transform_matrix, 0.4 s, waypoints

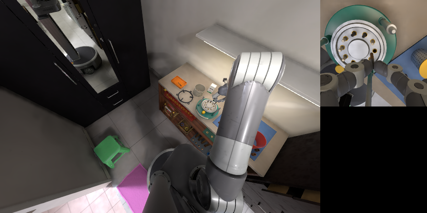R 637 130 172, 0 1 -100, 56 -83 0, 0, tips 0 -14 175, 30 95 176, 0 10 178, -30 95 176. Base. Camera -9 198 906, 37 30 -88, 64 -77 0
matrix: 0.829 0.559 0.004 0.637 0.559 -0.829 0.005 0.130 0.006 -0.002 -1.000 0.172; gripper: 0.000; thumb: 0.000 -0.014 0.175; index: 0.030 0.095 0.176; middle: 0.000 0.010 0.178; ring: -0.030 0.095 0.176
base: 0.000 0.000 0.000

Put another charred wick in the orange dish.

matrix: 0.838 0.538 0.091 0.644 0.536 -0.843 0.055 0.199 0.107 0.002 -0.994 0.219; thumb: 0.000 0.004 0.167; index: 0.030 0.094 0.176; middle: 0.000 -0.018 0.164
